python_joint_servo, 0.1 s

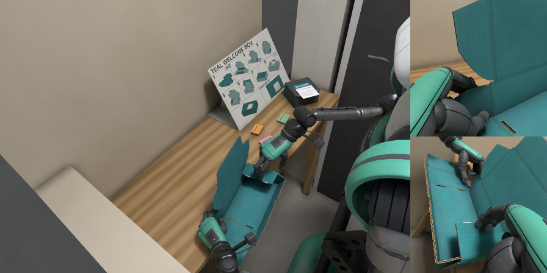R joints 8 31 -36 121 40 -60 -14, 359 -13 76, 6 14 -99, 52 84 15, 73, tips 15 3 124, 24 91 125, 6 91 125, -10 40 66, -22 39 60. L joints -9 13 12 91 90 -50 -51, 442 209 16, 26 -67 -69, -88 12 -45, 8, tips 17 -40 122, 24 -64 126, 6 -62 125, -9 -41 64, -21 -40 58. Torso joints 330. Base. Camera 108 590 910, 47 -54 -70, -82 -55 -13
right.servo_j([0.136, 0.547, -0.623, 2.117, 0.706, -1.047, -0.247])
right.gripper.move(0.073)
right.move_thumb(0.015, 0.003, 0.124)
right.move_index(0.024, 0.091, 0.125)
right.move_middle(0.006, 0.091, 0.125)
right.move_ring(-0.010, 0.040, 0.066)
right.move_little(-0.022, 0.039, 0.060)
left.servo_j([-0.165, 0.222, 0.210, 1.593, 1.574, -0.878, -0.891])
left.gripper.move(0.008)
left.move_thumb(0.017, -0.040, 0.122)
left.move_index(0.024, -0.064, 0.126)
left.move_middle(0.006, -0.062, 0.125)
left.move_ring(-0.009, -0.041, 0.064)
left.move_little(-0.021, -0.040, 0.058)
torso.move(0.330)
base.move(0.000, 0.000, 0.000)

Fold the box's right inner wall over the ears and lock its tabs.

right.servo_j([0.094, 0.483, -0.645, 2.180, 0.463, -1.152, -0.037])
right.gripper.move(0.072)
right.move_middle(0.007, 0.089, 0.126)
right.move_little(-0.021, 0.039, 0.060)
left.servo_j([-0.163, 0.218, 0.207, 1.584, 1.573, -0.877, -0.898])
left.gripper.move(0.016)
left.move_thumb(0.015, -0.032, 0.124)
left.move_index(0.024, -0.062, 0.125)
left.move_ring(-0.010, -0.041, 0.064)
left.move_little(-0.021, -0.040, 0.059)
